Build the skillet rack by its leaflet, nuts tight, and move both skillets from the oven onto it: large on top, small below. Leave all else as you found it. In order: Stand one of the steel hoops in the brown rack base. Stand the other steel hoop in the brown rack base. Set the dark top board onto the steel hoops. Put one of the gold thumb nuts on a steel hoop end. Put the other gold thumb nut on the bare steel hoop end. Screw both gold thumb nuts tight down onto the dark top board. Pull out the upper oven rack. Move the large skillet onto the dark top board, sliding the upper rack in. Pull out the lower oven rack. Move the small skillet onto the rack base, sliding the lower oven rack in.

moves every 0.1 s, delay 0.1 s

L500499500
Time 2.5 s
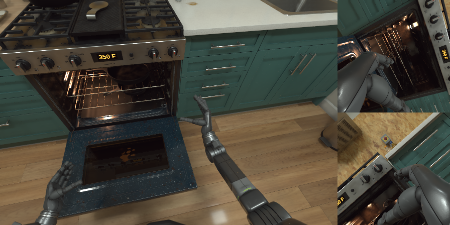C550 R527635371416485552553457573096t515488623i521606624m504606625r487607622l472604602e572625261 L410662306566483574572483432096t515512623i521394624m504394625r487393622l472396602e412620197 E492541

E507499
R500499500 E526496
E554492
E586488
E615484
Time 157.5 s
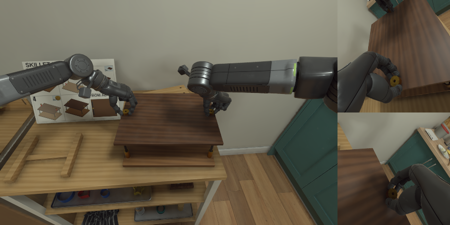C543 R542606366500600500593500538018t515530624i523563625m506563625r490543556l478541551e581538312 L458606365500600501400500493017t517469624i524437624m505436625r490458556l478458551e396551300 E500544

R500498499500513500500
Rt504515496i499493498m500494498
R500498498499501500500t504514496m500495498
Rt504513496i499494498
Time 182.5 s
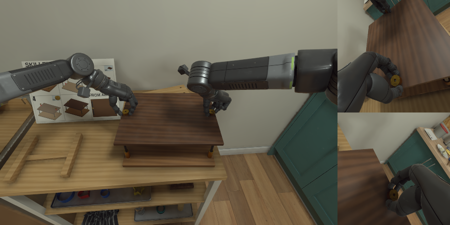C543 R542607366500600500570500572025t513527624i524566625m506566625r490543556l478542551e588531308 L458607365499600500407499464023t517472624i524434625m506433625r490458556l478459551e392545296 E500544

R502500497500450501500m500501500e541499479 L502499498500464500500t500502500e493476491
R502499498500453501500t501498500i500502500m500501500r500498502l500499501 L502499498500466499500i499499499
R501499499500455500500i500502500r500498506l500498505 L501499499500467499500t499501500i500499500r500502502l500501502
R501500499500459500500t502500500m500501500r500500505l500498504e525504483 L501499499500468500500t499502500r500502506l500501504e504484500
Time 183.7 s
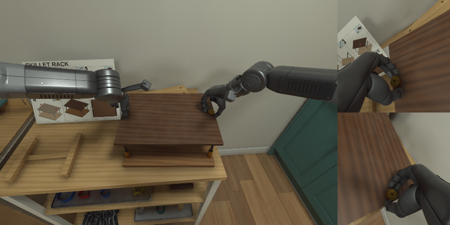C543 R542607366500600500423500564030t515524624i524569625m507570625r490541565l478539559e611541295 L458607366500600500538500408030t515476624i524431625m507430625r490460565l479461559e404531302 E500544

R500499498500464500500 L500498499500451500500
R499499499500461500500 L500499499500450500500l500500501e540506519
R499499499500458500500 L500500499499449500500r500500501e542506517
R499499499500463501500 L500500499499457500500e537505513
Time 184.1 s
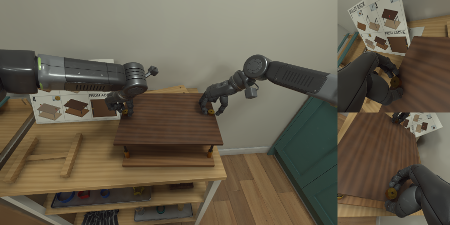C543 R542607366500600500401500515030t515524624i524569625m507570625r490541566l478539559e605549300 L458607366500600500589500454030t515476624i524431625m507430625r490460566l478461559e420533310 E500544

R498499499500479501500 L500499498500475500500
R499499498501493500500
R499498498501499499500
hold
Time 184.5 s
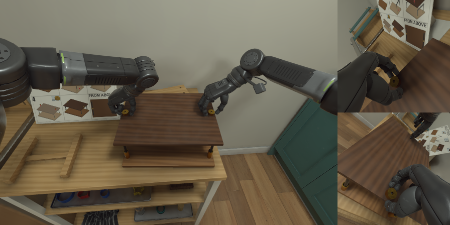C543 R542607366499600500400499496030t515524624i524569625m507570625r490541566l478539560e602551302 L459607365500600500597500475030t515476624i524431625m507430625r490460566l478461560e425533312 E500544

hold
R500499500500502500500t500502500i500499500m500499500 L499499500500502500500t500499500i500501500m500502500
R500499499500503500500t500505500i500496500m500496500 L499499500500503500500t500496500i500505500m500505500
R500499499500504500500 L499499499500504500500
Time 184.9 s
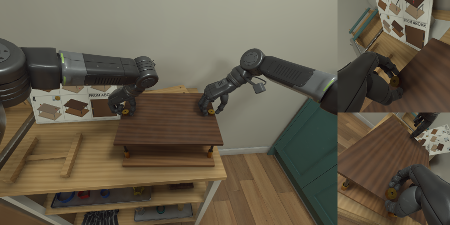C543 R542607366499600500400499499025t515527624i524567625m507567625r490541566l478539560e602551302 L458607365500600500596500472026t515474624i524433625m507433625r490460566l478461560e425533311 E500544

R499498498500505500500t500505500i500496500m500496500 L499499498500506500500t500496500i500505500m500505500
R499498498500514499500t500504500i500498500m500496500e509493493 L499499498500519500500t499497500i500504500m500504500
R499499499500525499500t501507498i500497499m499498499 L499499499500534500500t499500500m499500500
R499499499500533500500t503522492i498490497m499491496r500500498l501500498 L499499499500545500500t501487496i499506498m499506497r500500499l500500499e468490486
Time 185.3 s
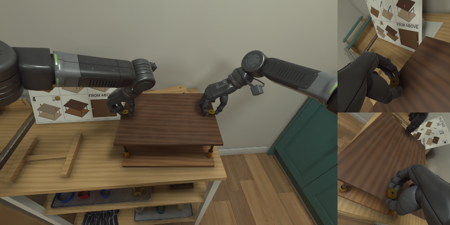C543 R542608366500600499403500523020t514530624i524565625m506564625r490541566l478539559e606549299 L458608365500600500582500443021t515472624i524437626m506435626r490460566l478461560e419532309 E500544

R499499498501536500500t505534485i497483494m499486493r500500497e515483487 L499499498500550500500t502473490i498512495m499513494r500500497l501500497
R499498498501536500500t504528488i498485495m500489495l501500497 L499499498500551500500t503468486i497515494m500516493
R498498499500535500500t504520493i498487496m500491497r500500497 L499499499500549499500t502472489i498514495m500514494r500500497
R498498500500533501500r500500497l501500498e498472496 L499498499500545499500r500500497l501500498e466502480
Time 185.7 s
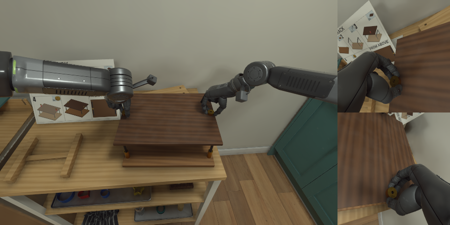C543 R542607366500600500426500567017t514532624i524565625m506563624r490540562l479540556e611541295 L458607365500600500525500403017t517469623i524438625m506437625r490460563l479461557e404530302 E500544

R498498499500533500500t504518494i498489497m500492498l500500498e495476499 L499498499500542499500t501475490i498513495m499513494l500500498
R499499499500533500500t504517494i498490497m500494498r500500497l500500498e495486501 L499498499500539500500t500477491i498511496m500512495r500500497l500500498
R499499499500534500500t504516495i498491498l500500498 L499498499500537500500t500480493i498510497m500510496r500500497l500500498
R499499500500537500500r500501497l500501498 L499498499500536500500t500481493l500499498
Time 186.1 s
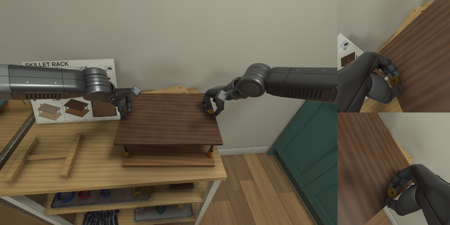C543 R542607366500600500457500590018t514531624i524564625m507563625r490540559l479540554e610534295 L458607365499600499478499403017t517469624i524438625m506437625r490460560l479461555e394531295 E500544

R499499500500540500500t504519494i498490497l500501498 L499499499501535499500t499482494i498509497m500509496r500499497l500499498
R499499500500542500500r500501498l500501498 L499499500501533499500t499483494l500499498
R499499501500545500500t504519494r500501498l500501498e472496519 L499498500500533500500i498509497l500499498
R499499501500547499500t504517494i498492497m499495498 L499498500500533500500r499499499
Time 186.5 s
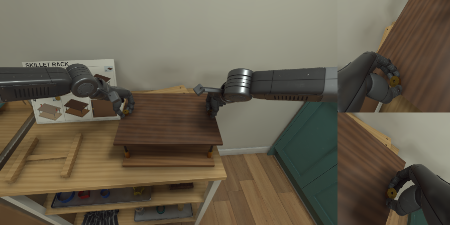C543 R542607366499600500521500598018t513530624i524563625m506562624r490542556l478541551e602532300 L458607366500600500432500427017t516470624i524438625m506437625r491459557l479459552e391535294 E500544

R499499501499547499500r499501499l500501499 L499498500500533500500t499482494l500499499
R499499501499549499500t506519494r499502499e460502522 L499498500500536500500r499499499
R500498501500551500500t507522493i499492498m500494498 L500498500500538500500
R500498501500551499500t508526491i499490497m500493497r500501500e458506518 L500499500500540500500
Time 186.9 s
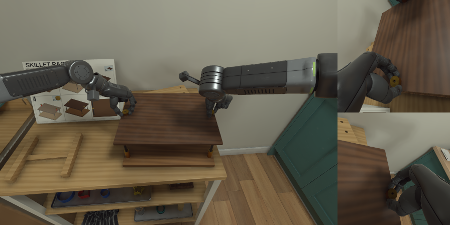C543 R542607366499600500572500570018t512530624i523563625m505562624r490543556l478542551e588533309 L458607366500600500407500462018t516470624i524438625m506437625r490458556l478458551e392546297 E500544

R501498501500551499500e456504516 L500498500501542500500e524514521
R500498501499536499500t508525492 L501498500501531500500
R500498501500517500500t508523492
Rt508521493i498491497 L501498499500503501500
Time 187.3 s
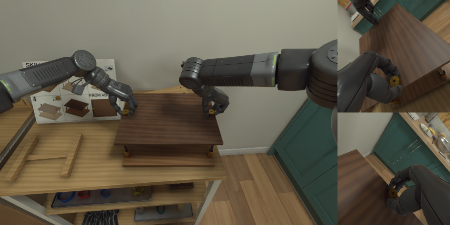C543 R542607366500600501596500527017t512531624i524563625m505563624r490543556l478542551e576534313 L458607366501600500400501502017t517470624i524438625m506437625r490458556l478458551e399550302 E500544

Rt508520493i498492497m500493497 L501498499
R501499501499501500500t508519494
Rt507518494i499492498m501494498
Rt507519494
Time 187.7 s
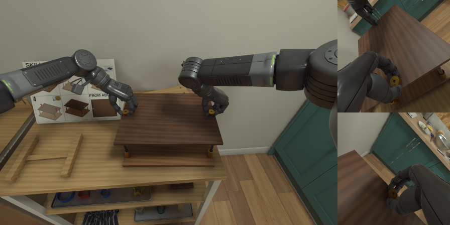C543 R542607366500600500596500527018t513531624i523563625m505563624r490543556l478542551e576534313 L458607366500600500400500502017t516470624i524438625m506437625r490458556l478458551e399550302 E500544

Rt504512497i500495499m500496499 Lt499488497i499506498m500506498r500499500
R501499501500498500500t501502500i500499500m499499500 L500499500500499500500t500498500i500501500m500501500r500499500
R501499501500490500500t500499500i499501500m499500500 L500499500500495500500t500501500i500499500m500499500r500501500
R501499500499474501500t500499500i499502500m500501500 L500499499500487501500t500501500i500498500m500498500r500501500
R501499499499460500500t501499499i500503499m500502499e530490488 L500499499500481501500t500502500i500498500m500498500
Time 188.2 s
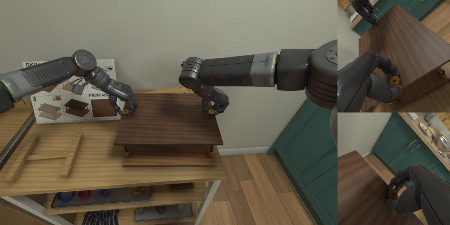C543 R542607367500600501593499536021t512528624i523564625m505564625r490543556l478542551e579533311 L458607366500600500400500498021t517471624i524436625m507435625r490458556l478458551e397549301 E500544

R501499497499452500500t501499499i500503499m500502499 L501499498500476500500t500502500i500498500m500498500
R501499497500450500500t500498500i500503500m500504500e538493482 L501499498500475500500t500503500i499497500m500497500
R501499497500450500500t499498500i500501500m500503500 L501499498500475500500m500498500e489486489
R501499498500451500500m500501500 L501499499500475500500
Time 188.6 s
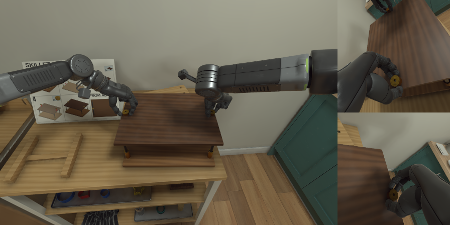C543 R542607366500600500544500590027t513526624i523567625m505568625r490543556l478542551e594530304 L458607365500600500408500462027t517474624i524433625m507432625r490459556l478458551e392545296 E500544

R502500498500453501500t500498500i501500500r500498502l500499502e536504479 L501499499500475500500i500499500r500500501l500500501
R502499499500457501500t501499500i501501500m501500500r500499504l500499503 L501499499500477500500
R501499499500460500500i501502501m501501501r500498507l501498506 L501499499500477500500
R501500499500463500500t502500501i500502501l501499504 L500499499500477500500t499501500i500499500r500500502l500500501
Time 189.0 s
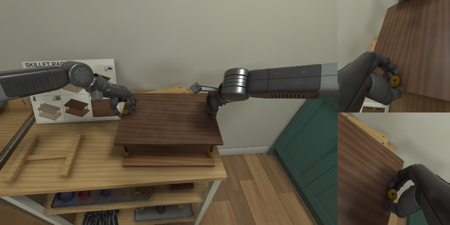C543 R542607366501600500483500599029t514524624i524568625m506568625r490542560l478541554e606531297 L458607365500600500426500433028t517474624i524432625m507432625r490459557l478458552e390538294 E500544

R501499499500465501500r500500504l500500503 L500499499500477500500m500499500l500500501
R501499499500466501500t501500500r500500502l500500502 L500499499500477500500l501503503e505488501
R501499500500467500500r500500502 L501499499500476500500r500500502l501502503
R500499500500467500500 L501499499500476500500l501502503
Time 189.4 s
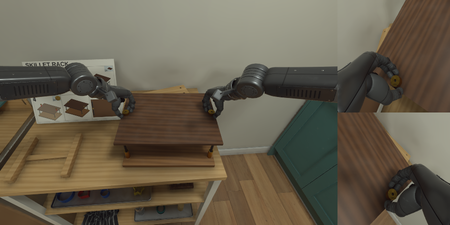C543 R542607366500600500439500579030t515524624i523569626m506569625r490541564l478540558e610535295 L458607365500600500451500413029t516475624i524431625m507431625r490459559l478461554e392532294 E500544

R500499499500467500500l501500501 L500499499500476500500r500500502l500500503
R501500499501465500500r500499501 L500499499500474500500r500500502
R500499499501463500500 L500499499501473500500r500500502
R500499498500461500500l500499501e485518515 L500499499501473500500r500500502l501500501
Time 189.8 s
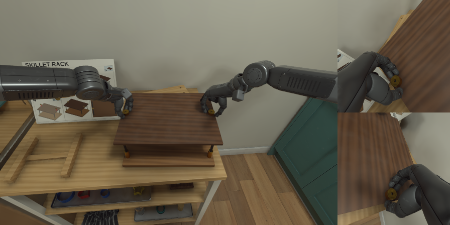C543 R543607366500600500410500543030t515524624i523569626m506569625r490540565l479540559e610545297 L458607365500600500484500401029t516475624i524431625m507431625r490459562l478461557e395531296 E500544

R500499498500458500500r500500501 L500499499500472500500
R499499499500463501500 L500499500500476500500r500501501
R499499499500479501500 L500499500500486500500r500501501l500500501
R500499499501493500500 Lr500500502
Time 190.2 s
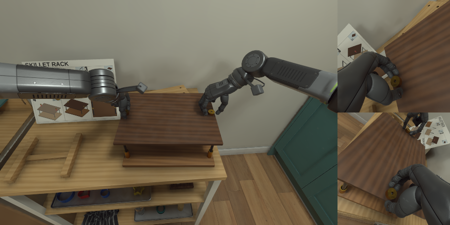C543 R542607366499600499400499497030t515524624i523569626m506569625r490540566l478539559e602551302 L458607365500600500515500401030t516475624i524431625m507431625r490459564l479461558e400530299 E500544

R500499498501499499500 Lr500500502
hold
hold
Ll501500501
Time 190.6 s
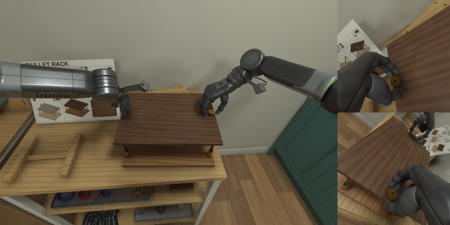C543 R542607366500600500400500496030t515524624i523569626m506569625r490540566l478539559e602551303 L458607365500600500516500401030t516475624i524431625m507431625r490459565l478461559e400530299 E500544

Rt500504500i500495500m500495500 L500499499500501500500t499497500i500504500m500504500r500500501
R501499499500502500500 L500499499500502500500t499496500m500505500
R501499499500503500500t500504500i500494500m500495500 L500499499500503500500i500504500
R501499499500504500500t500504500i500496500m500496500 L500499499500504500500t500496500i500504500m500504500
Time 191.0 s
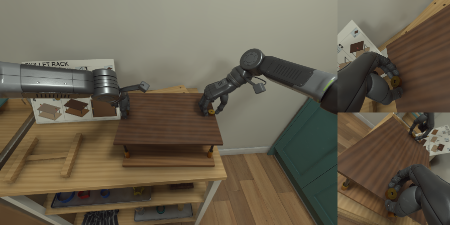C543 R543607366500600500400500498023t515528624i524565626m506565626r490540566l478539559e603550302 L458607365500600500513500401023t515473624i524435625m507435625r490459566l479461560e400530299 E500544

R500499499500508500500t500504500i500499500 Lt501495499i500502499m500502499r500500499
R500499499500519500500t501510498i499493498m500495498r500500499l501500499 L499499499500500500500t502480494i499509497m499509496r500500497l500500498
R500499498500529500500t502523492i498487496m500489495r500500497l501500497e518488486 Lt504467486i498515494m499515493e501501501
R500499498500535500500t503527490i498485495m500487494 L500499499500501500500t504465484i497516494m499515492r500500497l501500497
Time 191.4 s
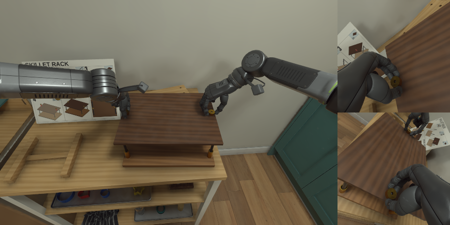C543 R543607366500600500401500516019t514529624i524564626m506563625r490540566l479539559e607548299 L458607365500600500512500401019t515471624i524437624m506437624r490459565l479461559e399531299 E500544

R500499499500537500500t504521492i498488496m500490495r500500497 L500499500500504500500t504466485i497517494m499516493r500500497l501500497
R500499499500536500500t504520493m499489495r500500497l501500497e508476490 L500498500500507499500t504468486i497516494r500500497
R499499499500535500500t504517495i498490497m499490497 L499498500501509499500t503470487i498515495m500514494r500500497l500500498
R499499499500533500500t504516495m499491497r500500497 L499499500501510500500t502472489i498514496m500512495r500500497l500500498
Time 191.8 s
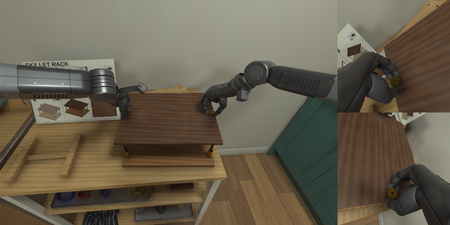C543 R543607366500600500421500562017t514530624i524563625m506562625r490540562l479539556e611539295 L458607366500600500505500400017t516470624i523437624m505439624r490460561l479461555e397531298 E500544

R499499499500533500500t504513497i498492498m500494498r500500497l500500498e494478500 L500499500500510500500t501475491i498512497m500510496l500500498e497498497
R499499499499534500500t504512497i498493498l500500498e496494502 L500499500500511500500t500478492i498511497m500509497r500499497l500499498
R499499499500536500500t503510497i499493498m500495498r500501497l500501498e496505505 L500499500500511500500t500482494i499509497m500507497l500499498
R499499499500539500500i499494498 L499499499500511500500t499484495i499507498m500505498
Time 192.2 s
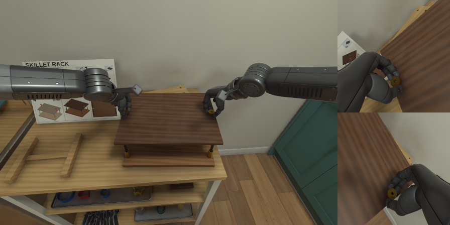C543 R542607366500600499457500590018t515529624i524563626m506562625r490540559l479539553e610535295 L458607366500600500490500400017t516470624i523438625m506439625r490459558l479460553e396531296 E500544

R499499500500542500500t503509497m500496498l500501499 L499499499500512500500t499486496i499506498r499499499l500499499
R499499500500544500500t503511497m500495498r499501499l500501499e475496518 L499499499500511500500m500504498r499499499l500499499
R499499500500546499500t504514497i499494499m500495498 L499499499500511500500m500505498
R499499500500548499500t505518495i499492498m500493497r499501499l500501499 L499499499500511500500t499483495i499508498m500506498r500499499l500499499
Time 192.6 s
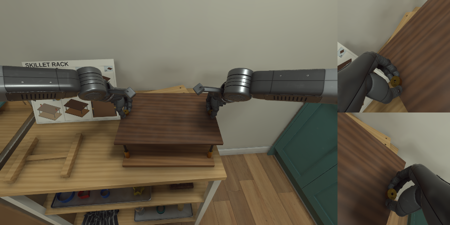C543 R542607366499600500514500599019t514529624i524562625m506562625r490541557l479541552e601534301 L458607366500600500475500403018t516471624i523437625m506438625r490458557l478459551e393531295 E500544

R499499500500549500500t506519495r500502499e460500523 L500499500500511500500t499482494i499509497m500507497
R500499500499551500500t507517495 L500499500500511500500t499482494r500499499
R500499500499549499500t508515496i498495498m499493497 L500499500500510500500t499480494i499510497m500509497
R500499499499534499500t509513497i498496499m499493498 L499499500500506500500
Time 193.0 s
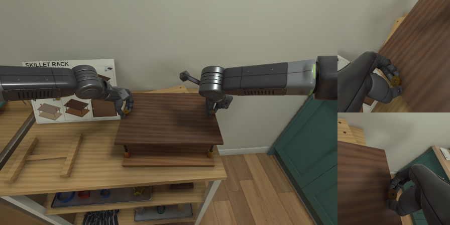C543 R542607367500600500579500562018t511529624i524560625m507563625r490543556l478541551e586535310 L458607366500600500458500409018t516470624i524437625m506438625r490457556l478458551e393532294 E500544

Rt509510498i499498499m499495498l500501500
R501499498t508512497m500493497 L500499499
Rt504511497 L500499499500500500500t498482494i498508497m500506497
R501499498500501500500t503512497i499497499m500492497 L500499499t498483495i499508498m500506498
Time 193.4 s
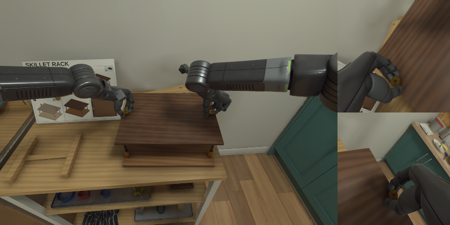C543 R542607366500600500585500552018t517529624i524561625m506564626r490543556l478542551e583536311 L458607366500600500456500410017t516471624i524438625m506439625r490457556l478458551e392532294 E500544

Rt502514496i499495499m499491497 Lt498485495i499507498m500505498
Rt502516496
Rm499490496 L500499499500501500500t498486496
Rt503514496 L500499499500503500500i498506498
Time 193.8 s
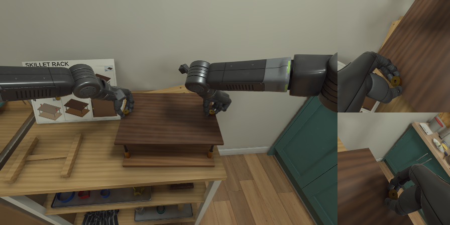C543 R542607366500600500586500551018t517529624i524561625m506564626r490543556l478542551e583536310 L458607366500600500456500410018t515471624i524438625m506438625r490457556l478458551e392533294 E500544

Rt502513496i499496499m500492497 L500499499500507500500
Rt502511497i499497499m500493497 L500499499500513500500
Rt502510497i499498499 L500499499500518500500
Rt502509497 L499499499500522500500t498485496i499507498
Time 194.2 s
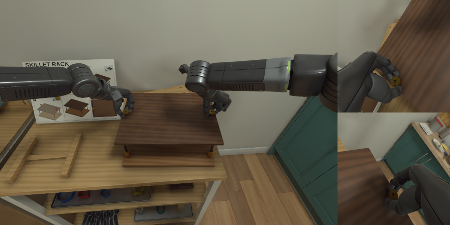C543 R542607366500600500586500551018t517529624i524561625m507564626r490543556l478542551e583536310 L458607365500600500444500417018t515471624i523437625m506438625r490457556l478458551e391535293 E500544

L499499499500519500500e498511501
Rt502512497i499497499m499492497 L500499499501511500500
Rt502516496i499495499m499490497 L500499499
Rt502519495i499494498m499489496
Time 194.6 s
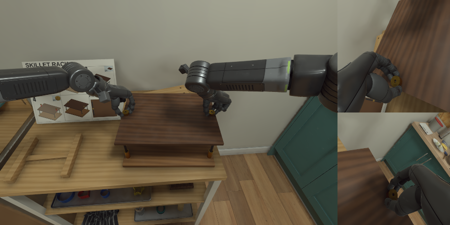C543 R542607366500600500586500551018t517529624i524561625m506563626r490543556l478542551e583536310 L458607365500600501428501431018t515470624i524437625m506438625r490457556l478458551e390538293 E500544

hold
Rt501516495 Lt498487496
Rt501514496i499496499m500491497 L500499499499502501500
Rt501512496i499497499m500492496 L500499499499505501500t497488496
Rt501511497m500492497 L500500499500509500500
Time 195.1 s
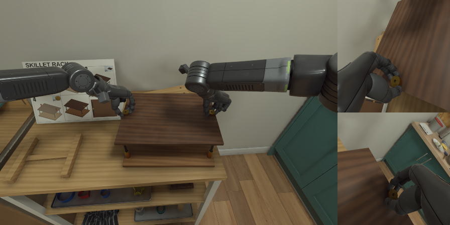C543 R542607366500600500586500551018t517529624i524561625m506564626r490543556l478542551e583536310 L458607365500600500427500432018t515470624i524437625m506438625r490457556l478458551e390538293 E500544

Ri499497499m499493497 L499500499500514500500
Rt501513497m499492497 L499499499500520500500t498486496
Rt501514496i499496499m499491496 L500499499500524500500t498485495i499508497m500507497
Rt501515496 L500499499500517500500t499484495i499509497
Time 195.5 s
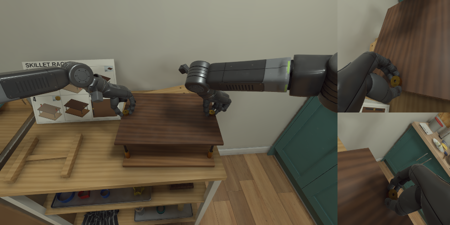C543 R542607366500600500586500551018t516529624i524561625m506563626r490543556l478542551e583536310 L458607365500600500411501454018t514470624i524437625m506438625r490457556l478458551e391544295 E500544

hold
Lt499483495
Li498510497m500508497
Rt500514496
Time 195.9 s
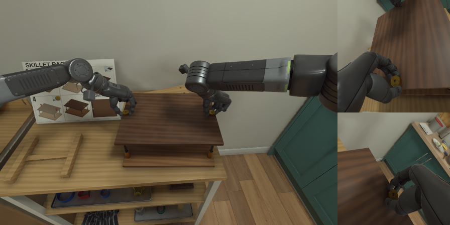C543 R542607366500600500586500551018t516529624i524561625m506563626r490543556l478542551e583536310 L458607365501600500409501459018t514470624i524437625m506438625r490457556l478458551e391546295 E500544

L500499499500502501500
L500499499500506501500
L500499499500515501500
L499499499500527500500t499484495i498509497m500507497e515510513
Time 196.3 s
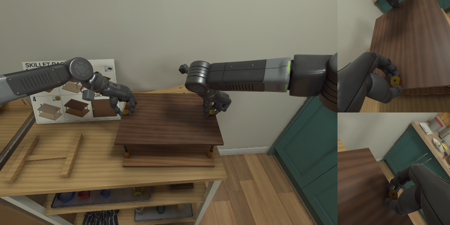C543 R542607366500600500586500551018t516529624i524561625m506563626r490543556l478542551e583536310 L458607365500600500405500468018t514470624i524437625m506438625r490457556l478458551e392547296 E500544

L500499499500528500500
L500499499500517500500t498486495
hold
hold
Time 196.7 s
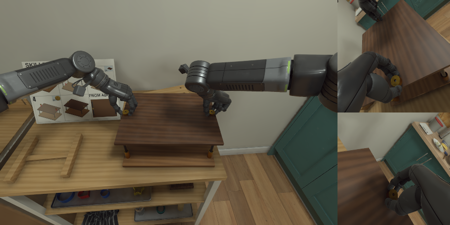C543 R542607366500600500586500551018t516529624i524561625m506563625r490543556l478542551e583536310 L458607365501600501400501493018t515470624i523436625m506438625r490457556l478458551e397549300 E500544

Lt498483495i499511497m500508497
Rt500510497i500498499m500493497 Lt498487496i499509497m500507497
R501499499500499500500t500503499i500499500m500498499 L500499499499498501500t499496499i500503499m500502499
R501499499500495500500t500499500i500501500m500501500e501497499 L500499499499495501500t500501500i499499500m500499500
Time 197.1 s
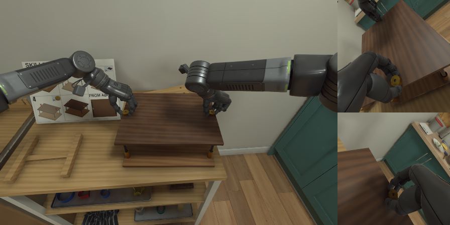C543 R542607366500600500585500552019t516528624i524561625m506564626r490543556l478542551e584536310 L458607366500600500400500491019t515470624i524435625m507437625r490457556l478458551e397549300 E500544

R501499499500483500500t500499500m500501500e510494495 L500499498500484501500t500502500i499499500m500499500
R501499498500471500500t500499500i500502500m500502500 L500499498500473500500t500502500i499498500m500498500
R501499498500464500500t499498500i500503500m500503500 L500499498500465500500t500502500i500498500m500498500e484483485
R501499499500462501500t499496500i500506500m500505500r500499501l500499501 L501500499500463500500t500503500i500497500m500497500
